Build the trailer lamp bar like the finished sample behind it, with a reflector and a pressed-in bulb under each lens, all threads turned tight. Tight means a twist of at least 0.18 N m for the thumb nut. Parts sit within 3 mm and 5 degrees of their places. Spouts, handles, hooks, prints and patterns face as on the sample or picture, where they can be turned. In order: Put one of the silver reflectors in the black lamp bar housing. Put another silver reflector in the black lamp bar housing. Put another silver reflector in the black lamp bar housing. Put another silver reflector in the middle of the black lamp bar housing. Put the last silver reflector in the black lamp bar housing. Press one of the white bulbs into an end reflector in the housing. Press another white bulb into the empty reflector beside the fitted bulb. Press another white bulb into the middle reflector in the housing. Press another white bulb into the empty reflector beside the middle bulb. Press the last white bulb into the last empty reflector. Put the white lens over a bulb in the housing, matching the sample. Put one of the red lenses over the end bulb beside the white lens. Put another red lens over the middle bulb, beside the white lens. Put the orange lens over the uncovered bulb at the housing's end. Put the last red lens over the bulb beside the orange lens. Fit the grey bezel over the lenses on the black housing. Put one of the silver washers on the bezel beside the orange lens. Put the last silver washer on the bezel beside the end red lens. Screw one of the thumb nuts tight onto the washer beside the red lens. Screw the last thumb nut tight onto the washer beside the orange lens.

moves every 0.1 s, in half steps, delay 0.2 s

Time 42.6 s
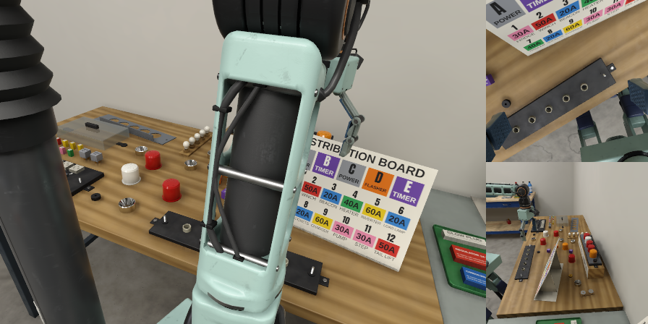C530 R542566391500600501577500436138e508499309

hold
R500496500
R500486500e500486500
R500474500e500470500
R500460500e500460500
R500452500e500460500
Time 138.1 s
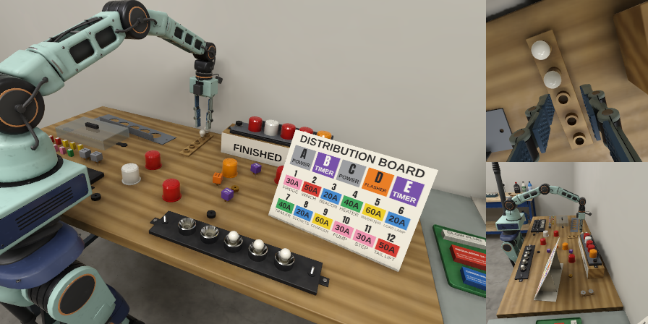C530 R468617531500600499590499457038e426520457

hold
R502500500
hold
R500502500
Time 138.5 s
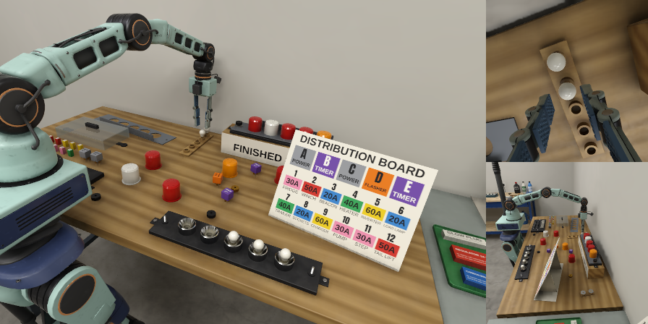C530 R467618535500600500590500457038e426527460

R500508500
R502518498
R502530498
R500538500
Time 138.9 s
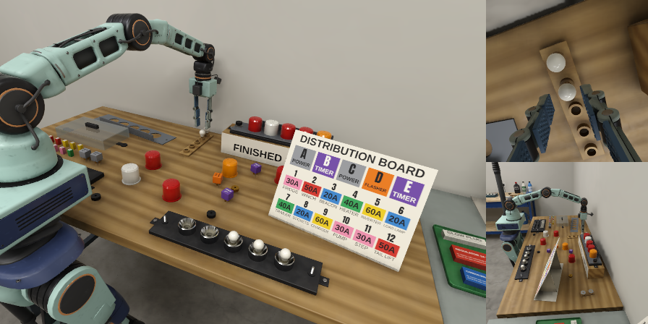C530 R467619535500600500590500457038e426527460

R500532500
R500522500
R500510500
hold
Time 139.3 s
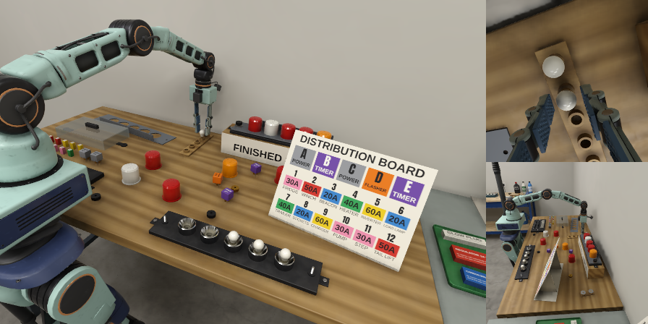C530 R467626535500600500590500457038e426531461

hold
R500500500500500500474
hold
hold
hold
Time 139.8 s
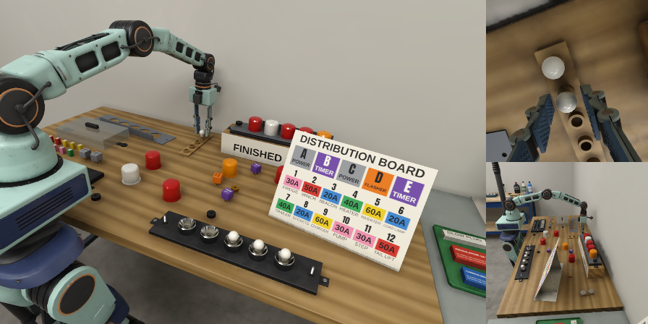C530 R467627535500600500590500457038e426531461

hold
hold
hold
hold
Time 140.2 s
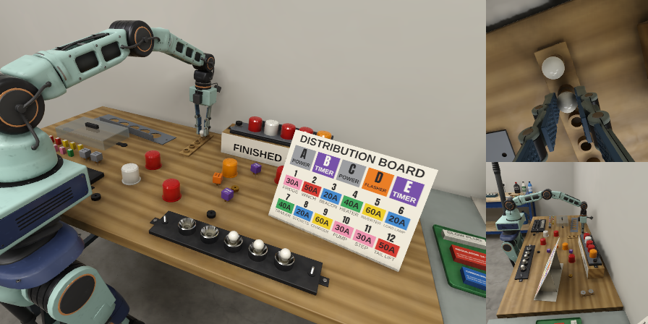C530 R467627535500600500590500457023e426531461

R500486500
R500470498
R502458490
R504454476
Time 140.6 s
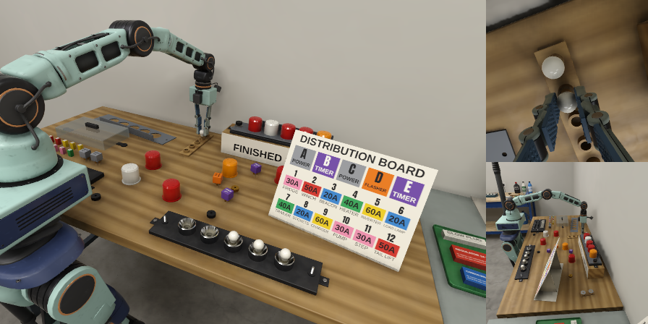C530 R467627535500600500590500457023e426531461

R509458447
R513468419
R516476403
R517482397
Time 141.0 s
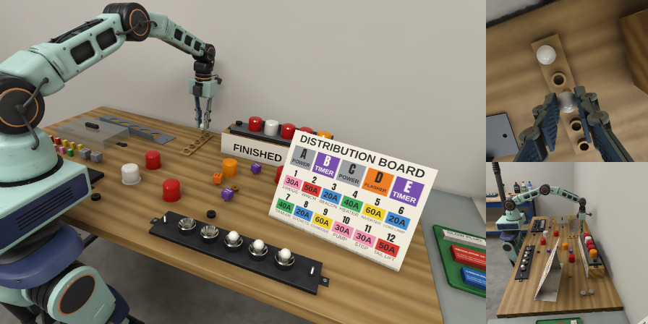C530 R468617529501600500590500457023e426518457

R515488395
R515492395498500502500
R517494393
R517494393
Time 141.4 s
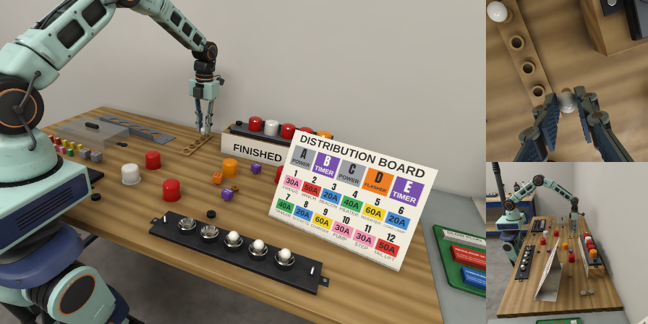C530 R472612507501600501590500457023e426499445

R517496395
R517498395
R517498395e499468455
R517498395
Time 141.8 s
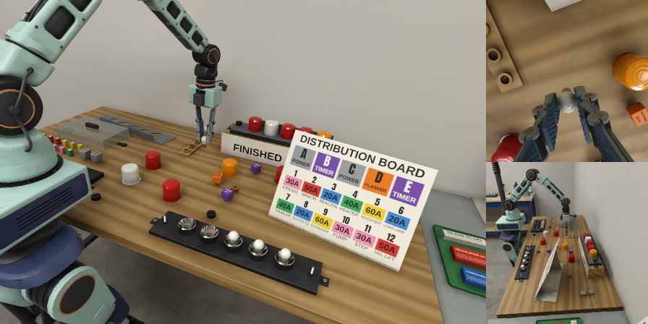C530 R476611483500600501591500457023e427488432

R517500395
R517500395
R517502395
R517504397
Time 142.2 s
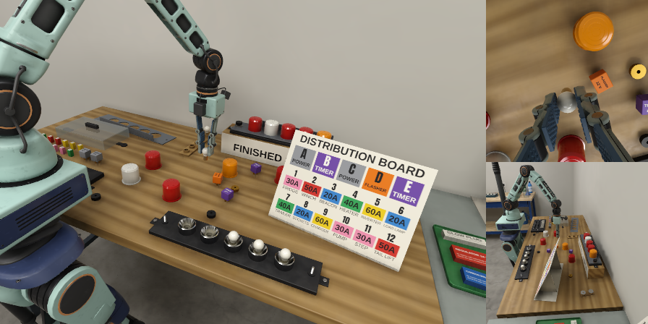C530 R479611460500600500590500457023e427481422

R517504395
R517506393
R517508395
R519510396
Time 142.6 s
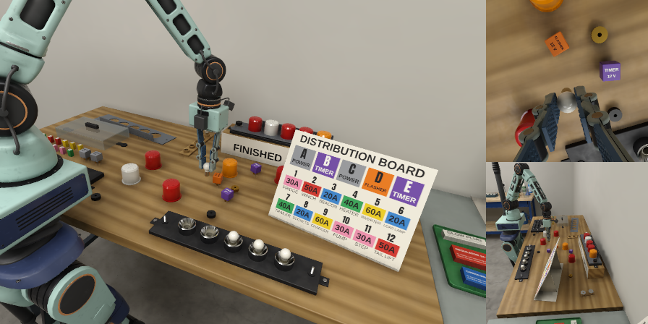C530 R483612437500600500591500457023e429477411

R518510400
R517514395500500500500
R516514399
R514514411
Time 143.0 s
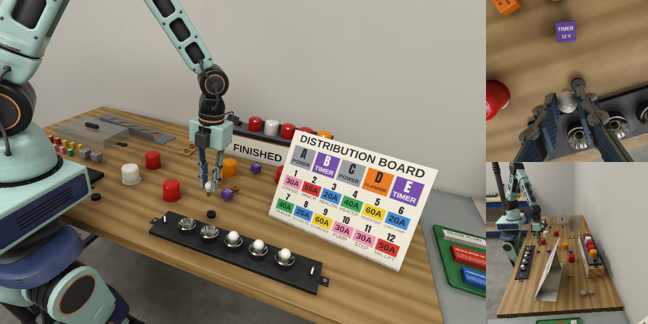C530 R487614416500600500591500458023e432476401

R511512431
R507508455
R504504478
hold
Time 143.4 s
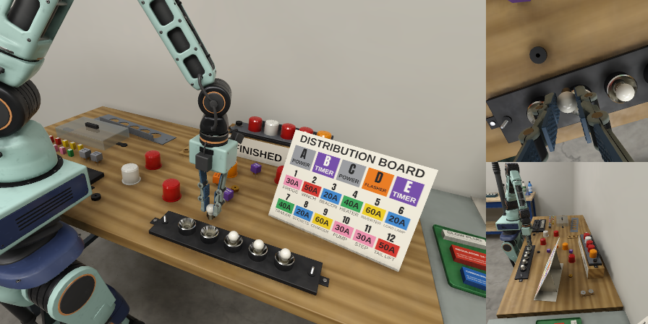C530 R490617394500600501591500458023e437477393

hold
R500500500
R500500498
R498502488
